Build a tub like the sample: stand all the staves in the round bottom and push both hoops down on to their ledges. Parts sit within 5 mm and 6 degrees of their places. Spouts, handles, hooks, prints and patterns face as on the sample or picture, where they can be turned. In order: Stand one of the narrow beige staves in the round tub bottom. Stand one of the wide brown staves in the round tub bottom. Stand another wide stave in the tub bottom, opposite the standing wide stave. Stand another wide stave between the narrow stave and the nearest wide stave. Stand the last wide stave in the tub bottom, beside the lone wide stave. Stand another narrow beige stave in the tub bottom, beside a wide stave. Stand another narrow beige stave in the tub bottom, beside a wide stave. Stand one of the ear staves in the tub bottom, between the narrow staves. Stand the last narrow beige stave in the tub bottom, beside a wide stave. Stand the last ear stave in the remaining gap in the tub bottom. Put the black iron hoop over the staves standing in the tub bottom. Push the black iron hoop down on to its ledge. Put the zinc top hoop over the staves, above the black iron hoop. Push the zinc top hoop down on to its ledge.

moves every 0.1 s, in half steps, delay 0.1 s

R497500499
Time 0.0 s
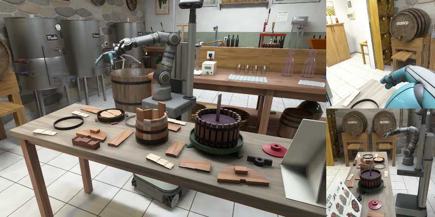C521 R410546566492562422400496507080t513490603i518589604m503590605e515514624

R497494499
R499482498e500482500
R499464498e500464500
R497448499e500450500
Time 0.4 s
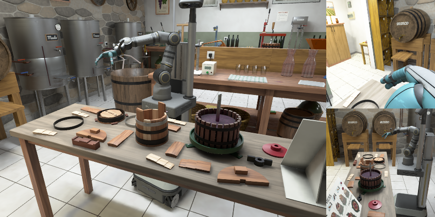C521 R410544566492562422400496507080t513490603i518589604m503590605e515514623

R497440499e501450497
R497444499e501452497
R500450500e502454499
R500456500e501454502
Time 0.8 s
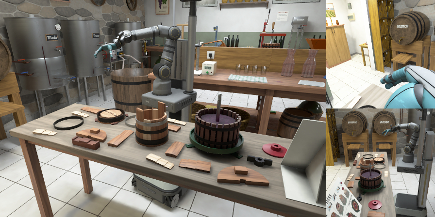C521 R410533566492562422400496507080t513490603i518589604m503590605e515504623

R499460498e499452503
R497468499e497454504
R497484499
hold
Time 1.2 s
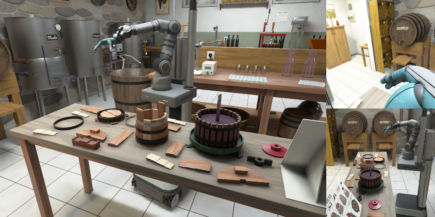C521 R410527566492562422400496507080t513490603i518589604m503590605e515496623

hold
hold
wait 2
Ri499500500m500493500
Ri497500500m500474495
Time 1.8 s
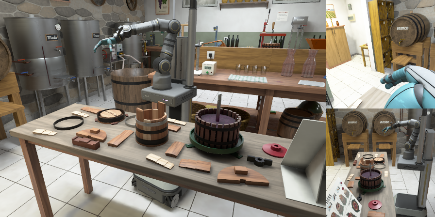C521 R410526566492562422400496507080t513490603i518589604m503590605e515494624

Ri496500500m501455478
Ri496500500m502456461
Rm501473463
Rm500490478
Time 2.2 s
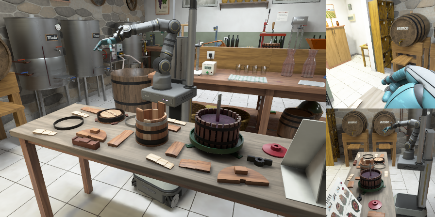C521 R410526566492562422400496507065t513490603i514589604m504546586e515494624

Rm501498494
Rm500499497
hold
R496500497503498501500m500500498
R493504492508494502500
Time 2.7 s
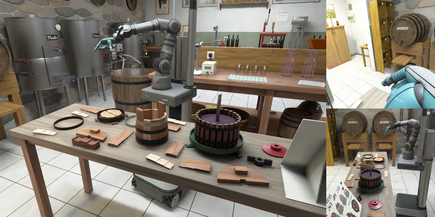C521 R410526566492562422400496507060t513489603i513588604m505536563e515494624

R487508484517486502500
R482514476524478503500e463484474
R477520469532470505500e449482464
R472530465538462507500e437484459
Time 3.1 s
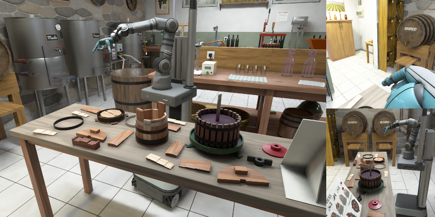C521 R408528563499571430400494496060t513489603i513588604m505537563e511493621

R467538461544454506500e422488456
R466548457547446507500e410492451
R465558455549438506500
R465570455546432505500
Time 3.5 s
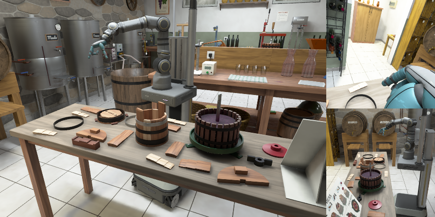C521 R403536557513588455407495463060t513489603i513588604m505537563e497490613

R465580460542426502500
R467588463538422500500
R469594471532420496500e382548454
R474598478527420495500e385560464
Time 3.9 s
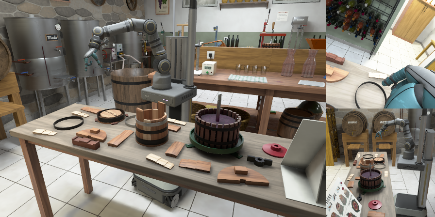C521 R397552551526596491435510424060t513489603i513588604m505537563e476494602

R476598486519420492500
R480598493511424492500
R483594498506430490500
R488590504501436490500
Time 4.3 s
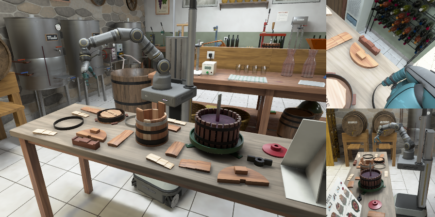C521 R393570549529594516481522404060t513489603i513588604m505537563e455506596

R493580508497442490500
R495572512494452489500
R497560511493460490500
R499550510493470492500
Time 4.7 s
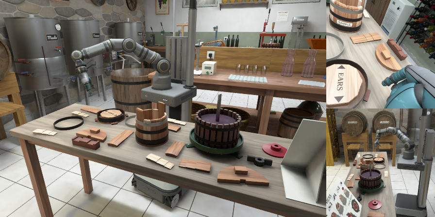C521 R391585551527593525518520404060t513489603i513588604m505537563e443521593

R500536509494478494500
R501522506496486497500
hold
R500502500500498500500
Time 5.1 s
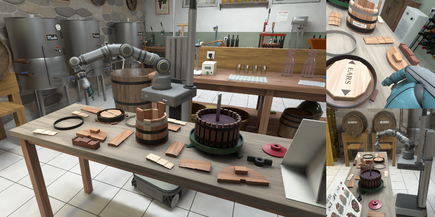C521 R391591552527593525531517406060t513489603i513588604m505537563e439529592

hold
hold
R497506504504506512500t500501501i500498501
R497512506507512526500t500507501i500493501
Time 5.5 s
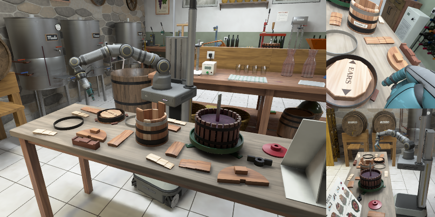C521 R391592552527593526532517407060t513489603i513588604m505537563e439530592

R496514509507518535500t500511501i500488501
R497512506507520539500t500512501i500488500
R497512506507520539500i500489500
R499510503507518539500t500507500i500496500
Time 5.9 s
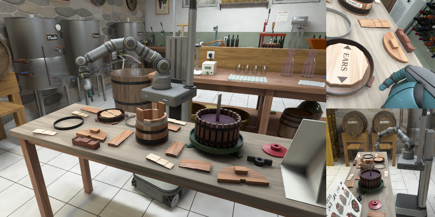C521 R390595554509595528516527405042t513501606i513575605m505537563e445518593

R500510504507520537500t500504498i500495500
R500510504505520538500t500504500i499500500
R498510505503520539500t500504500i500491499m500500499
R498510505501520540500t500499500i500499500m500500499
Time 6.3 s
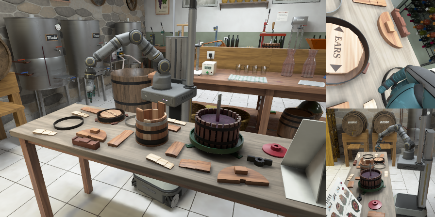C521 R389597555489594532497532405034t513506605i513570605m505537563e454509593

R498510505500520538500t500502500m501500500
R499510507498520538500m500500501
R499510510496520539500i500501500
R499512510491520539500i500496500
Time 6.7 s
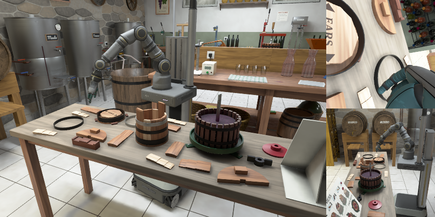C521 R388599556471589534476528407032t513508605i513569605m506537562e461503593

R498516513486520537500t500513499i501485498m500500498
R497520515482518535500t500500499i500501500m500500499
R492524515479516529500t500500499
R488526511478510523500t500495500m500500501
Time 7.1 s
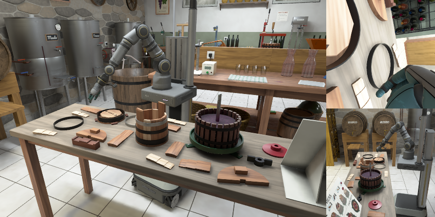C521 R388602558454584531460512409023t513514604i513562605m505537561e464501594

R488518504483506516500
Ri500501500
hold
hold
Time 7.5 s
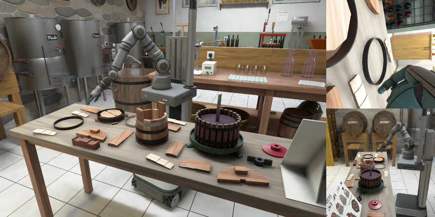C521 R386605559448582525456500410030t513510605i513569605m505537562e459503599

hold
R478514489
R456530478
R437546468
R434552465
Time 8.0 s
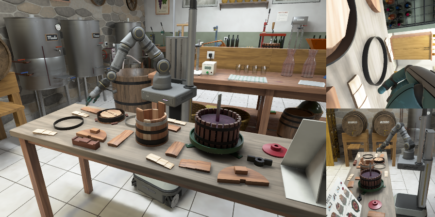C521 R382607557448582525456500410030t513510605i513569605m505537562e456506598

R449556473500502500500
R471556484
R490548494
R497534499
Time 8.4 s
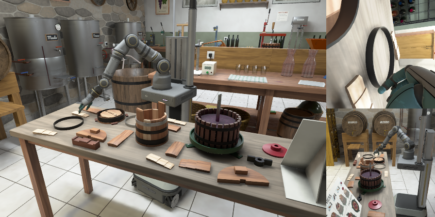C521 R373618552449582526455500411030t513510605i513569605m505537562e447516592

R498518501
hold
hold
hold
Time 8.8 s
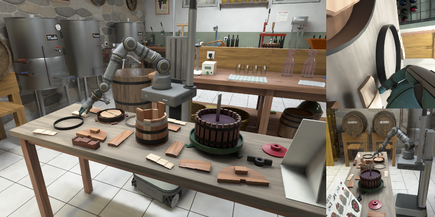C521 R372622552448582526455500411030t513510605i513569605m505537562e445520592

Rt500505500i500495500
hold
Rt500505500i500495500
Rt500504500i500495500
R500500500t500504500i500495500
Rt500504500i500495500
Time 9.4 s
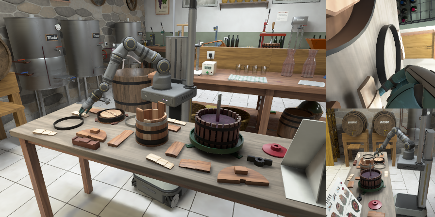C521 R372622552448582526455500411023t513514605i513564605m505537562e445520592

Rt500500499i500499500
Rt500506499i500493499m500500499
Rt501512498i502487497m500500497
Rt501517496i502483495
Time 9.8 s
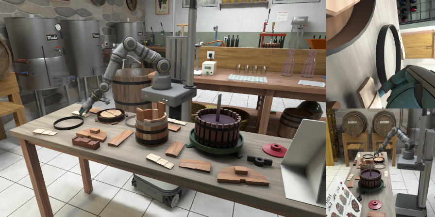C521 R372622552448582526455500411019t513516604i513560606m505537562e445520592

Rm500500497
Rt501518496i502484496m500500497
Ri502484496
Rt501517496m500500497
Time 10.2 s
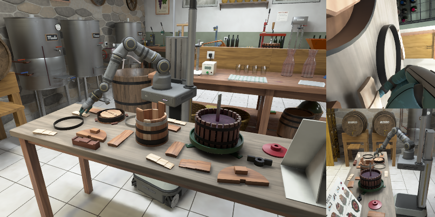C521 R372622552449582526455500411017t513517604i513559605m505537558e445520592

hold
hold
R500478500504496498500m500500498
R502458499507490496500
R506452499515482494500
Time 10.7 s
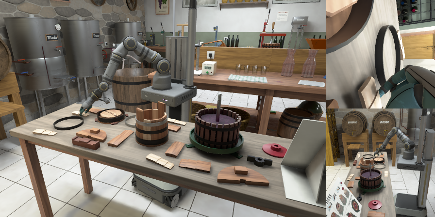C521 R372620552449582526457501410017t513518604i513559605m505537555e445519592

R512464498523474492500m500501498
R520472496527468492500
R524476494529466491500
R528478496528468489500
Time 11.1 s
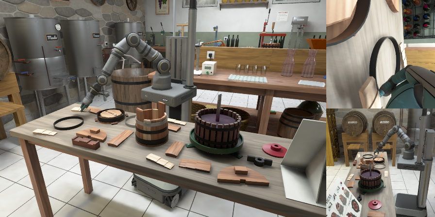C521 R374614552448580528470514406018t513518604i513559605m505538553e450513592

R528480494528468489500
R531482495528468489500
R531482495529466491500
R531482495529468491500
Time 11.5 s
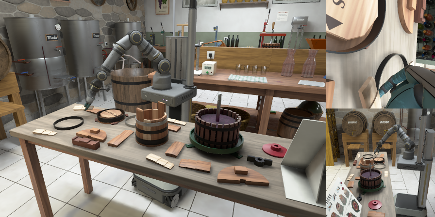C521 R381610551446578532495535407018t513518604i513559605m505538553e454510590

R530484493529468491500
R531486495528468489500
R531486495528468489500
R531484495528468489500
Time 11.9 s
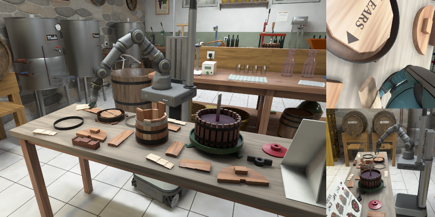C521 R386607550443575535517552416018t513518604i513559605m505538553e457508589

R530486493529468491500
R529486495529468491500
R531488495529468491500
R531488495529468491500
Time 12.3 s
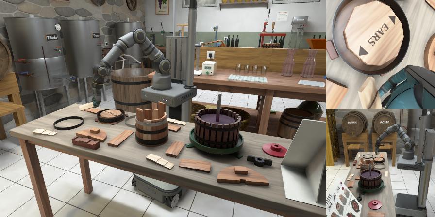C521 R392604549440571536536565433018t513518604i513559605m505538553e459507587

R530488493529468491500
R530488493529468491500
R531488495531468490500
R531488495531468490500
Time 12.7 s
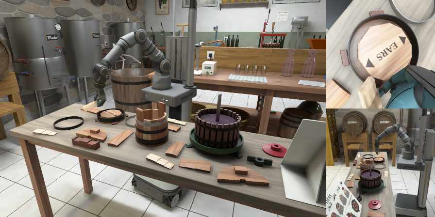C521 R397602548437568537551572453018t513518604i513559605m505538553e461507584

R529490495529468491500
R531490495529468491500
R531488495529468491500
R531488495529468491500
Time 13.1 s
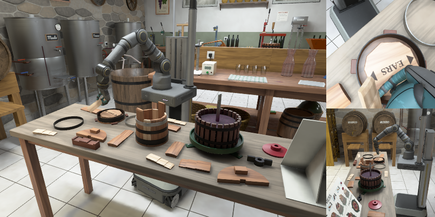C521 R404600547432565535563575483018t513518604i513559605m505538553e462508581

R531490495529468491500
R532490496529468491500
R531490495529468491500
R532490496529470491500t503516496
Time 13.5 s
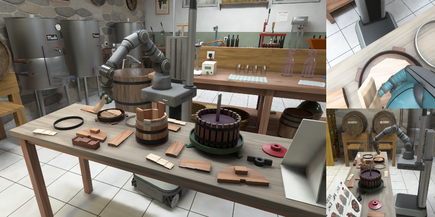C521 R410598546429562533568572511018t513518604i513559605m505538553e464509578

R533490494530468493500
R534488495530468493500
R534488495530468493500
R534490495529468491500
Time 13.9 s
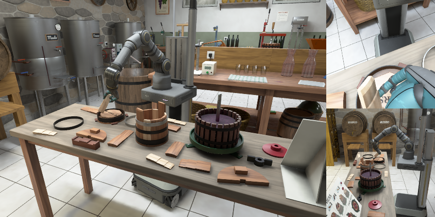C521 R416596545425560529566564539018t514518604i513559605m505538553e466509575

R533490494529468491500
R533490494529468491500
R536488494530468493500
R536490494530468493500
